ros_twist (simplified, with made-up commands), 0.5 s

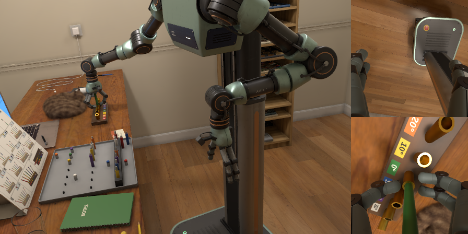R 380 -652 799, 0 0 -100, 95 32 0, 25, tips 0 -22 129, 12 20 130, -12 20 131. L 130 261 840, 0 0 -100, 0 -100 0, 126, tips 0 75 145, 12 -74 147, -12 -74 147. Base. Camera 567 1073 1429, -31 -86 -40, -92 38 -9

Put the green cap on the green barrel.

right_twist: {linear: {x: 0.000, y: -0.001, z: 0.094}, angular: {x: 0.00, y: 0.00, z: 0.00}}
right_gripper: {position: 0.025}
right_thumb: {thumb_x: 0.000, thumb_y: 0.000, thumb_z: 0.000}
right_index: {index_x: 0.000, index_y: 0.000, index_z: 0.000}
right_middle: {middle_x: 0.000, middle_y: 0.000, middle_z: 0.000}
left_twist: {linear: {x: 0.001, y: -0.002, z: 0.000}, angular: {x: 0.00, y: 0.00, z: 0.00}}
left_gripper: {position: 0.126}
left_thumb: {thumb_x: 0.000, thumb_y: 0.000, thumb_z: 0.000}
left_index: {index_x: 0.000, index_y: 0.000, index_z: 0.000}
left_middle: {middle_x: 0.000, middle_y: 0.000, middle_z: 0.000}
cmd_vel: {linear: {x: 0.000, y: 0.000}, angular: {z: 0.000}}
